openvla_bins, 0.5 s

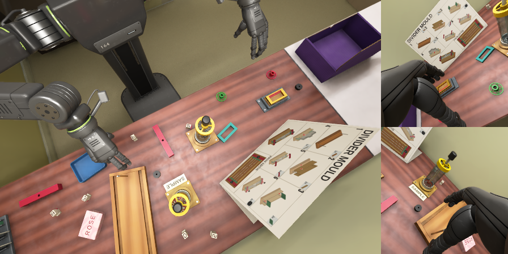R -212 68 501, 1 28 96, 55 80 -24, 81, tips 13 -11 103, 20 89 104, 5 90 105, -9 33 60, -18 32 53. L 181 -270 561, 1 28 96, -55 -80 24, 81, tips 13 10 103, 18 -89 104, 3 -90 105, -11 -90 102, -24 -88 86. Base. Camera 696, -2 -28 -96

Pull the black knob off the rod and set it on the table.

128 128 128 128 128 128 255 128 128 128 128 128 128 128 128 128 128 128 126 129 128 127 128 128 128 128 128 128 202 128 128 128 125 128 128 129 169 102 130 172 107 132 164 126 128 128 128
